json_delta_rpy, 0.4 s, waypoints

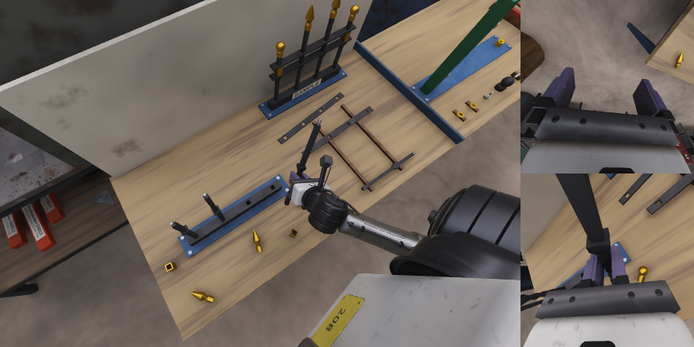R 301 -292 177, 73 -31 -61, -56 -78 -28, 15. L 303 461 273, 0 0 -100, 0 -100 0, 94. Base. Head -45 69. Camera 200 -39 851, 26 -26 -93, -71 -71 0

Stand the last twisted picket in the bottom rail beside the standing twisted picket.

{"right": {"position": {"x": 54.0, "y": 111.0, "z": 11.2}, "rotation": {"roll": -19.4, "pitch": -8.4, "yaw": 17.2}, "grip": 0.00}, "left": {"position": {"x": 0.4, "y": -0.3, "z": -0.1}, "rotation": {"roll": -0.1, "pitch": 0.0, "yaw": 0.0}}, "head": {"pan": 0.2, "tilt": 0.0}}
